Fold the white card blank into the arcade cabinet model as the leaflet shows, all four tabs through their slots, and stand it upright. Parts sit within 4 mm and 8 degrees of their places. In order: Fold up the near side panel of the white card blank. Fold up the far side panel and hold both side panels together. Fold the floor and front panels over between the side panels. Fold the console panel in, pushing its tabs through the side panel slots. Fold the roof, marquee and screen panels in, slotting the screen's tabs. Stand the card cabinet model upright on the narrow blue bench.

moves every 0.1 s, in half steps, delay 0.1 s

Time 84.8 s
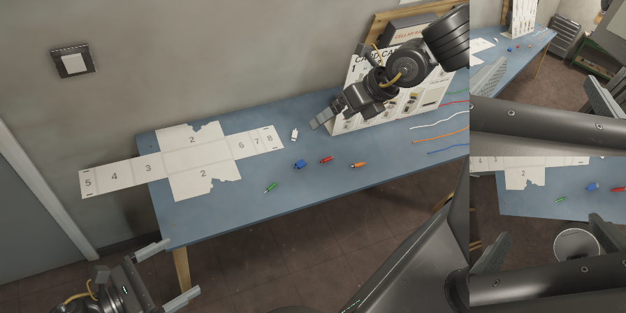C556 R566660384458590511579530554110e647562383 L490684309584507554555484418110e451675207

hold
B503500494
B509500480
Re496492490 L499500503 B516499464
R500502507e493484481 B519499458
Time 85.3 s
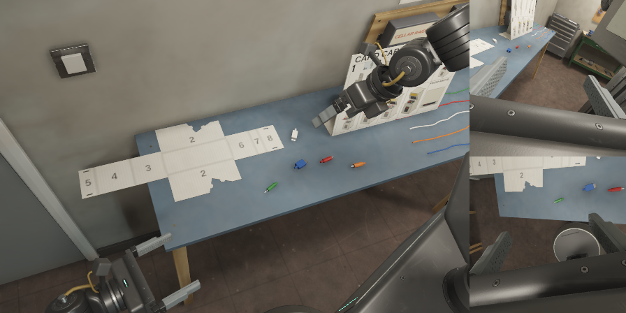C556 R568660385458590513580530551110e648562382 L490684314586507551552485416110e449675211

B516500466
B508500485
Re509516518 L502498492
hold
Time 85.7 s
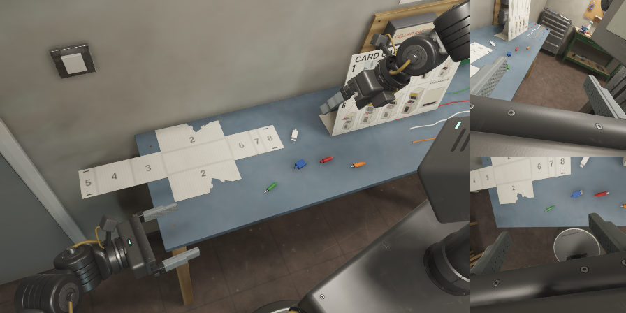C556 R574661394460590515584530544110e654560379 L490684329590507544544484412110e440675230

R500498493
hold
hold
hold
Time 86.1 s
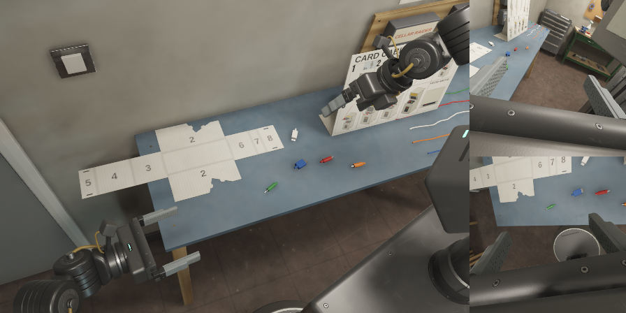C556 R574660392459590515584530545110e654562381 L490684327589507544545484412110e441674229

hold
hold
hold
R503498508501502502500
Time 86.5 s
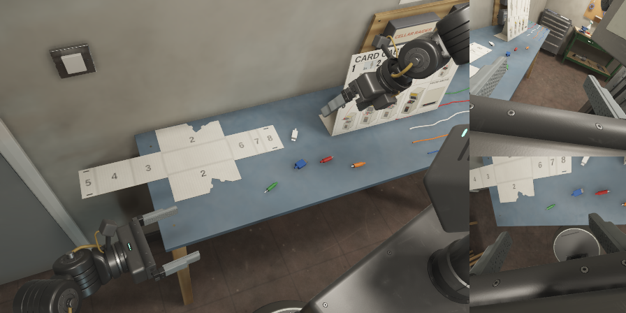C556 R574660392459590516584530545110e654562382 L490684326589507544545484412110e441675229

R508492516500502504500
R515486524501504509500e541510493
R523480533501506513500e556514488
R530476540503508517500e569522485
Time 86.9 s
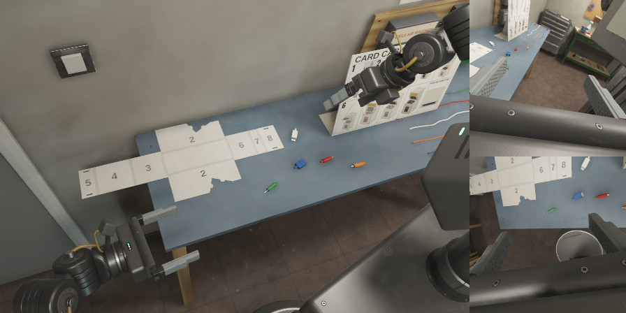C556 R576658395456588517584533543110e659563381 L490684327589507544545484412110e441675229

R533474545503508520500e583534486
R538476549502510522500e592544485
R543478553501510528500e601558484
R544482552501508532500e603572483
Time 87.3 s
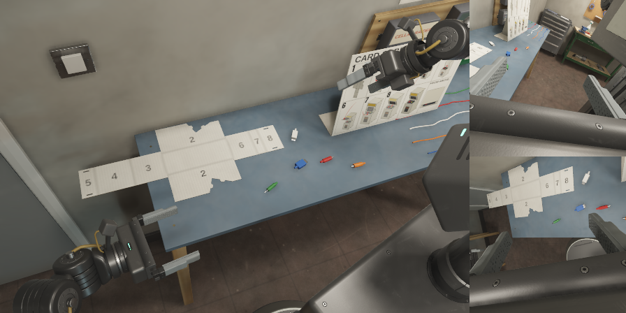C556 R583653405445581521581545538110e675570378 L490684327589507544545484412110e441675229

R541488547501504532500e600588487
R534498543502502534500e593604494
R524506539502500537500e584620502
R510516531502498537500
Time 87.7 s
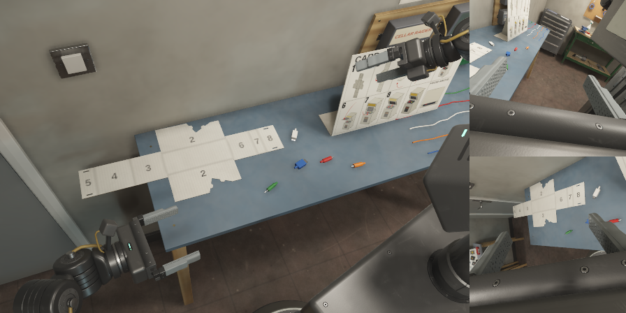C556 R591651414428565523568563537110e696587376 L490684327589507544545484412110e441675229

R494524525502494537500
R475530516502488537500e531644530
R454532505503484536500e509646541
R435532494504480533500e488642552
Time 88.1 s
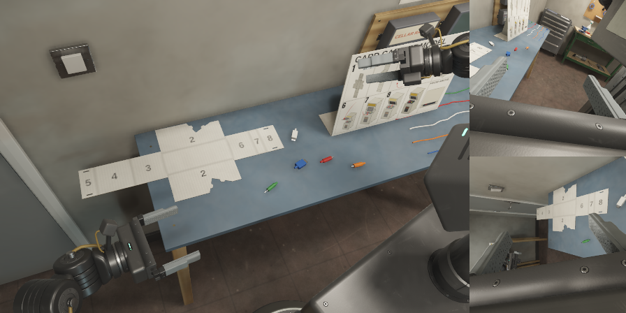C556 R588656419412544518547578541110e707614379 L490684327589507544545484412110e441675229

R420530481506478529500
R405526469510474527500e448612563
R399522459510474524500e438590562
R397514451513472520500e423572565
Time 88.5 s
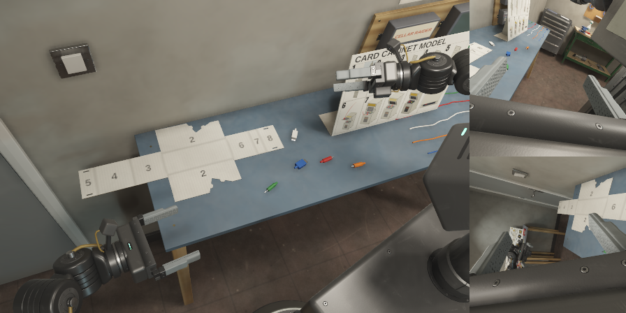C556 R571662414403524505523583551110e701641391 L490684327589507544545484412110e441675229

R398510443515472517500e416560562
R404508440516472514500e414544558
R415506440515474512500e420528550
R425504441515476509500e422516544
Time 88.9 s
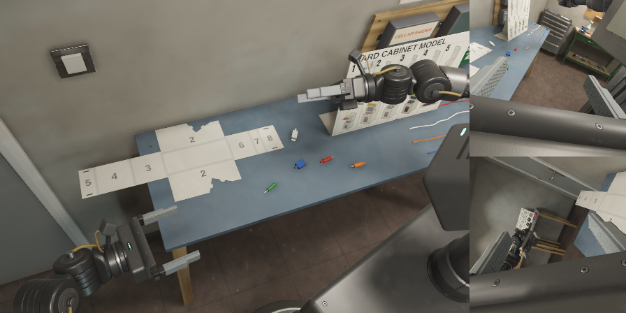C556 R549664402402512485500578563110e680655406 L490684327589507544545484412110e441675229

R436504443516480507500e429508537
R449504452513482506500e441502530
R460504459512486504500e453502522
R472502470508490502500e466498517
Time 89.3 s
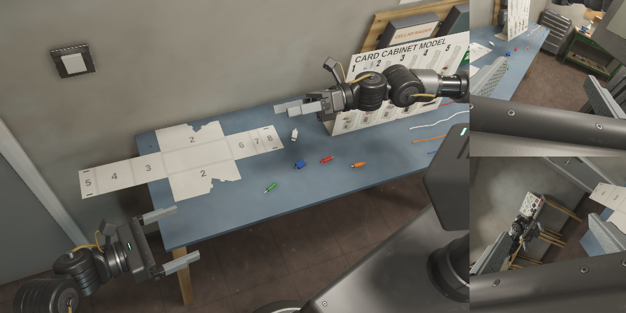C556 R538665392404510474489572569110e670656411 L490684327589507544545484412110e441674229

R485500483506494501500e480496510
R493500493
hold
hold
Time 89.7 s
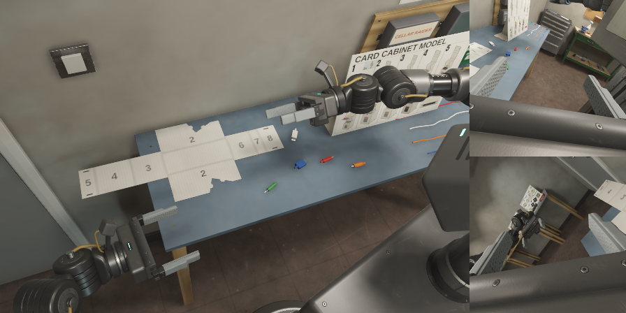C556 R535665389405510471486569571110e665656414 L490684327589507544545484412110e441675229

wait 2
L501502506497500499500
L503506517491498496500e499502513
L506512529481496493500e496504524
L510518543472494489500e495504534
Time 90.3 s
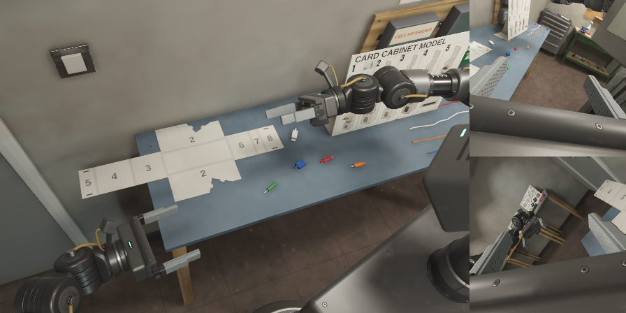C556 R535665389405510471486569571110e665656414 L490685328589507544545482413110e440675231

L514522557464492487500e494506546
L518526567457490487500e493504556
L522532576449488487500e490498567
L527536585442484487500e490494579
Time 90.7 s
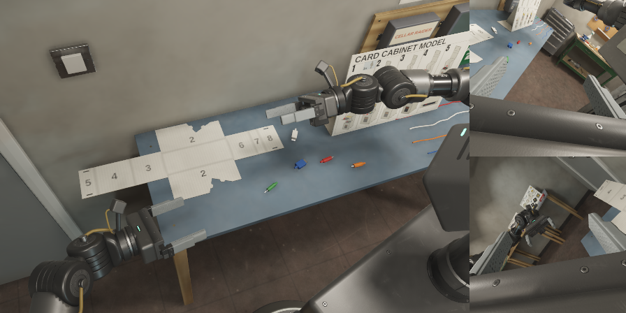C556 R535665389405510471486569571110e665656414 L493689339588511547547458422110e439676240

L528540591437482485500e491488588
L528542594435478486500e492478592
L526544595433474490500e492466597
L519546592432470493500e495456598
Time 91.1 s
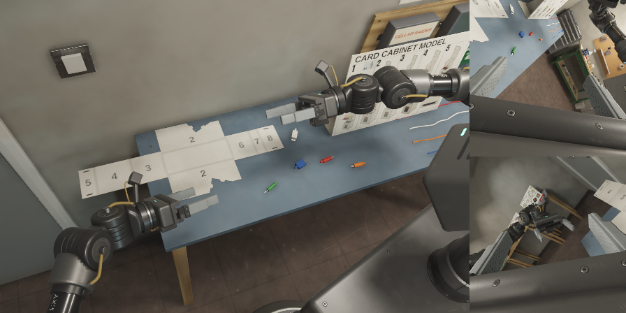C556 R535665389405510471486569571110e665656414 L498697357584522549548426453110e437674257

L512546587434466496500e498448595
R502498499 L500544583439462500500e501438592
L489540577446458503500e504432585
L475534570451454505500e507430576
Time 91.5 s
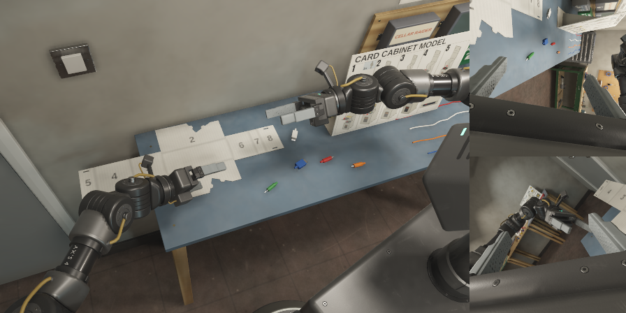C556 R535665389405510471486569571110e665656414 L501706375574543552549413502110e437664277

L464528563459452507500e510426569
R500500500 L455520556468454508500e512426561
L451512550475456509500e513432551
L451504542481460507500e514440541
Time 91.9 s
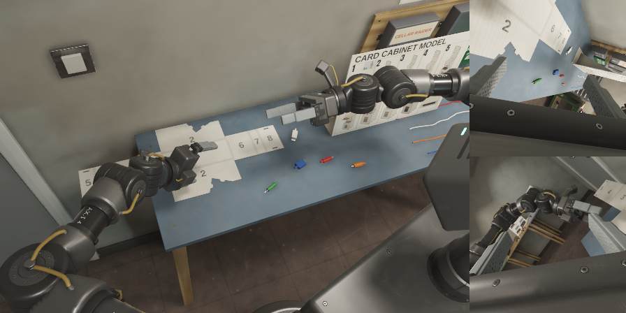C556 R536665389405510471486569571110e665655414 L495712388554562557545421542110e439649291

L456498535487468506500e513450532
L464496525492476505500e510464524
L475498516496484505500e507474512
L488498507498492501500
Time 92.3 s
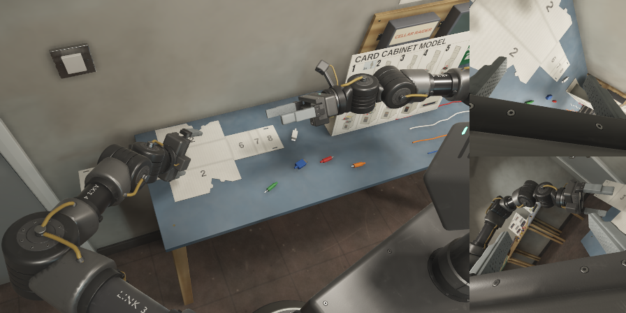C556 R536665389405510471486569571110e665656414 L485713395537570561536429560110e441639298

L496498500500496500500
L499500498
hold
hold
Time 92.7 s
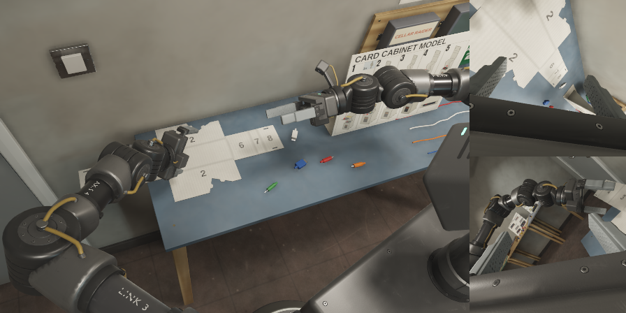C556 R536665389405510471486569571110e665655414 L484712396534571562534429562110e441638299

R479532501504488495487 L502526515500500500463
R457566503510478489474 L505554530500500500460
R444586504512472485500 L504574540500500500460
R445586506512472485473 L500572542500500500460
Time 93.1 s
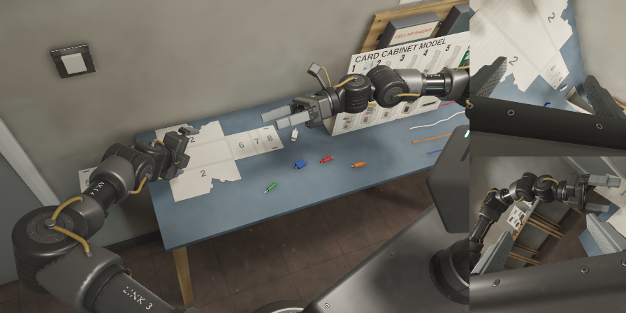C556 R532671389408514464482567572098e659657415 L485717399534571562534429562106e443641302

R447584502512470485500 L502570537500500500460
R449584501513472487486 L506562532500500500460
R450582503515472486500 L504540521501500502460
R449584506515472486486 L501516509501500502460
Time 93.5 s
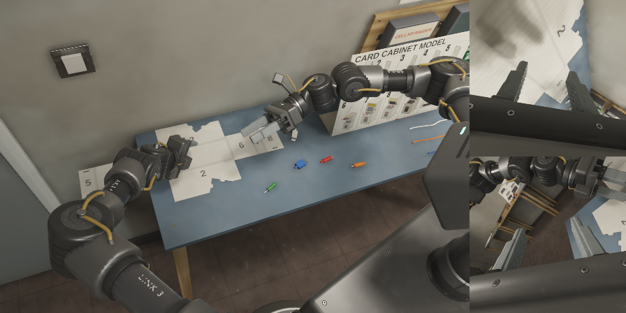C556 R521689390419526448474563573058e641660419 L485732407535571562534429562049e450652309

R449582506513472487500 L498500501500500500466
R452578502513474487500
R468550501508484490500
R488520503504494495500
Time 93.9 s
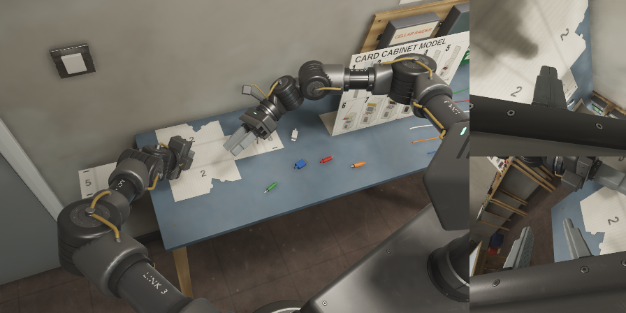C556 R511705391433538436464559572044e619659419 L485734408535571562534429562000e451654310

hold
hold
hold
R499500498 L504524502
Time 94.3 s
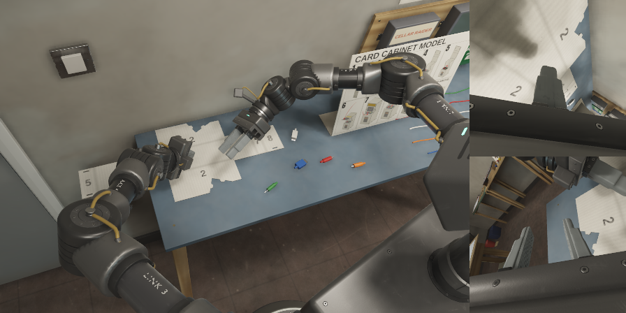C556 R509708391436540435464559572044e614658418 L485733408535571562534429562000e451654310

L508546505
L509546504
L504526502
L500512500
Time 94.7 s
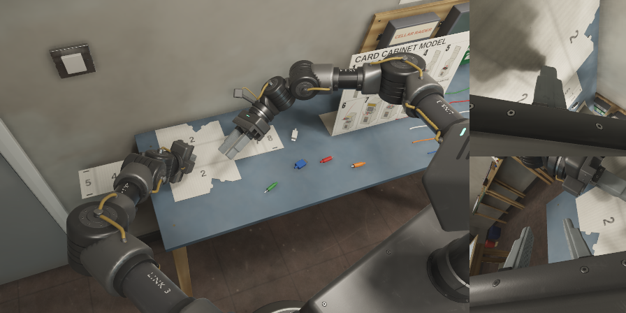C556 R509708391436540435464559572044e615658418 L486740409535571561534429562000e454658312

L500506496
L494502490
L488502484e488492489
L476502470e478490480
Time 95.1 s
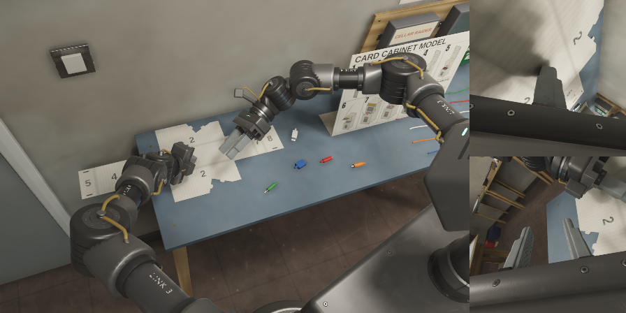C556 R509708391436540435464559572044e615658418 L486741408535570562534429562000e454659311

L467502455
L457502442
L452502434
L450502432
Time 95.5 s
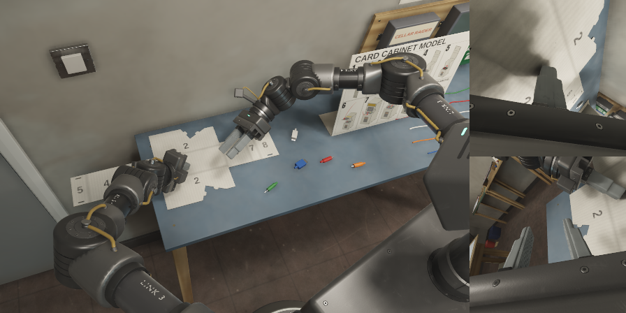C556 R509708391436540435464559572044e615658418 L479741399535571562534429562000e446657302

L452502434
L457502442
L463502452
L475502468
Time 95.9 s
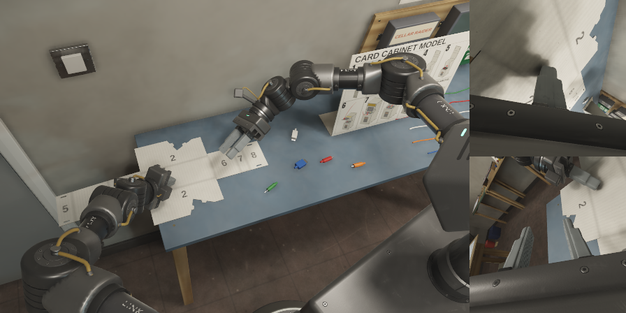C556 R509708391436540435464559572044e615658418 L471741388535570562534429562000e441656293

L486500481e493490488
L494496490
L494488490
L491476475505500497500
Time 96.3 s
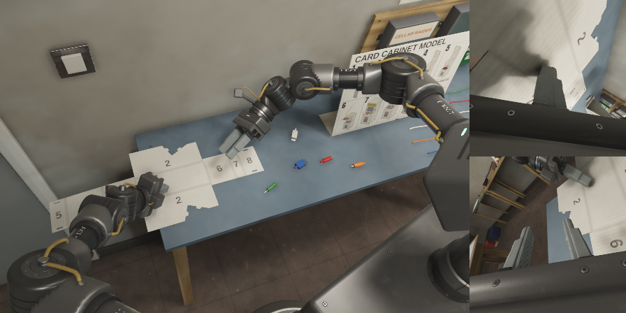C556 R509708391436540435464559572044e615658418 L468741383535571562534429562000e439654289

L485468453515500493510
L478470424525500487508
L477478406532500483513
L476486397535500481500
